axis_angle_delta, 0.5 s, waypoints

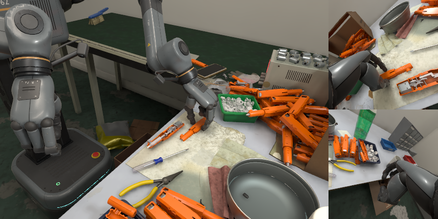R 602 -249 880, 1 0 -100, 72 -70 1, 10, tips 17 28 107, 26 64 109, 6 44 75, -13 40 66. L 742 116 768, 2 1 -100, -100 -6 -2, 13, tips 16 -25 124, 25 -64 125, 6 -44 70, -13 -40 62. Camera 956 -388 1192, -46 67 -57, 82 58 2

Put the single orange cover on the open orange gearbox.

right position: 0.0 0.0 0.0; gripper: 1.0; thumb: 0.0 0.0 0.0; index: -0.1 0.0 0.0; middle: 0.0 0.0 0.0; ring: 0.0 0.0 0.0
left position: 0.0 0.0 -0.1; gripper: 2.3; thumb: 0.1 0.8 0.0; index: 0.0 -0.6 0.0; middle: 0.0 0.0 0.5; ring: 0.0 0.0 0.4
